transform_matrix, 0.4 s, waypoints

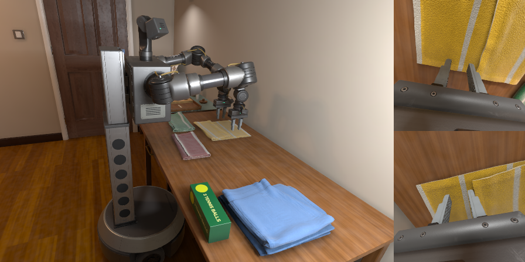R 563 -102 813, 0 0 -100, -100 0 0, 35. L 562 98 814, -1 0 -100, -100 0 1, 33. Base. Camera -164 -1191 1353, 36 84 -41, 93 -37 6
right matrix: -0.004 -1.000 -0.005 0.563 -1.000 0.004 0.004 -0.102 -0.004 0.005 -1.000 0.813; gripper: 0.035
left matrix: -0.003 -1.000 -0.007 0.562 -1.000 0.003 -0.001 0.098 0.001 0.007 -1.000 0.814; gripper: 0.033
base: 0.000 0.000 0.000

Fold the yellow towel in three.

right matrix: 0.000 -1.000 0.008 0.631 -1.000 0.000 -0.002 -0.114 0.002 -0.008 -1.000 0.802; gripper: 0.029
left matrix: 0.000 -1.000 -0.002 0.630 -1.000 0.000 0.005 0.111 -0.005 0.002 -1.000 0.801; gripper: 0.029
base: 0.000 0.000 -0.001
